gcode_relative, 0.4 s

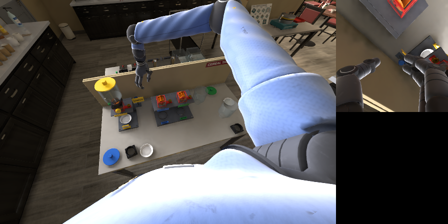R 850 -21 305, 7 3 -100, -66 75 -3, 61, tips 0 -43 176, 15 41 178, -15 41 178. Base. Head -15 56. Camera 128 -23 929, 54 -14 -83, -26 -97 0

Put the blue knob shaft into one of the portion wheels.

G91 G1 X30.0 Y26.9 Z-28.8 A0.9 B-0.9 C-15.7 S61.5
